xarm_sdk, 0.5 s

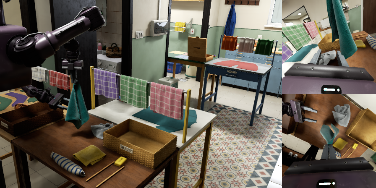R 412 -47 397, 0 0 -100, 58 -82 0, 2. L 465 89 190, 30 -95 -12, -89 -22 -40, 51. Base. Camera -465 -1200 839, 75 57 -34, 61 -79 3
right.set_servo_cartesian([411.6, -47.2, 397.4, -179.9, -0.2, 35.4])
right.set_gripper_position(16)
left.set_servo_cartesian([464.9, 88.6, 190.1, -107.1, -65.1, -147.1])
left.set_gripper_position(394)
base.move(0.0, 0.0, 0.0)

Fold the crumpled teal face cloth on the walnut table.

right.set_servo_cartesian([411.6, -47.2, 397.5, -179.9, -0.2, 35.3])
right.set_gripper_position(0)
left.set_servo_cartesian([471.1, 77.9, 193.4, -114.0, -66.8, -147.9])
left.set_gripper_position(382)
base.move(-0.2, -0.1, 0.0)
